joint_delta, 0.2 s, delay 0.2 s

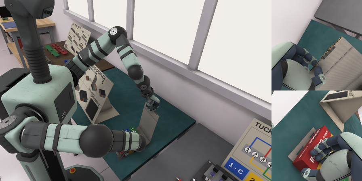R joints 109 10 39 96 8 -37 -118, 393 1 909, -1 1 -100, -60 80 2, 27, tips 13 20 104, 18 59 105, 3 59 105, -10 60 102. L joints 133 19 48 106 66 -9 26, 502 168 1055, -16 -14 -98, -78 -60 21, 0, tips 15 -37 88, 15 -48 92, 5 -38 53, -9 -36 47. Torso joints 791. Base. Camera 486 -536 1689, -8 81 -59, 99 14 6

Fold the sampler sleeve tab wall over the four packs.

R497496496498503505498501t500500500i500500500m500501501r500501500 L555428564635522478686500t502487492i504516488m500501501r500500500 T499 B500500500
